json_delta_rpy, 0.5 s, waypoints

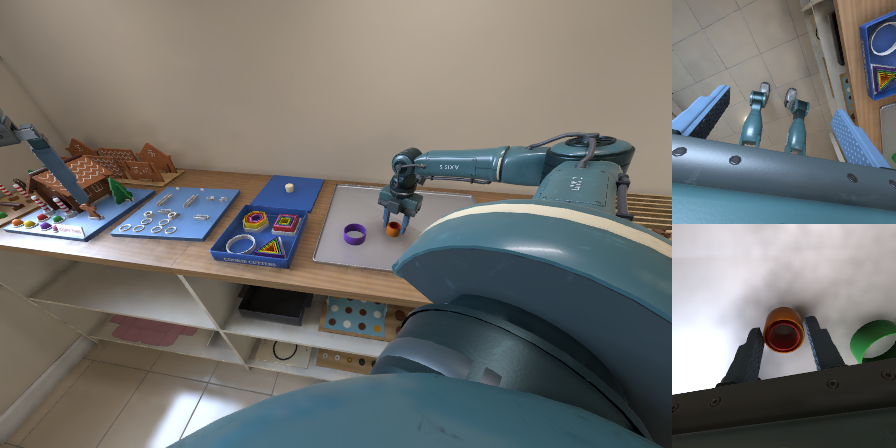R 325 -563 32, -1 0 -100, -99 -13 1, 46. L 511 57 323, 0 0 -100, 0 -100 0, 110. Base. Head -46 40. Camera 88 -61 482, 53 -55 -64, -72 -70 0

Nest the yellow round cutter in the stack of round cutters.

{"right": {"position": {"x": -4.7, "y": -4.3, "z": 19.2}, "rotation": {"roll": 0.0, "pitch": 0.0, "yaw": -0.1}, "grip": 0.43}, "left": {"position": {"x": 0.2, "y": -0.3, "z": 0.1}}, "base": {"forward": 0.2, "left": 0.1, "turn_left": 0.0}}
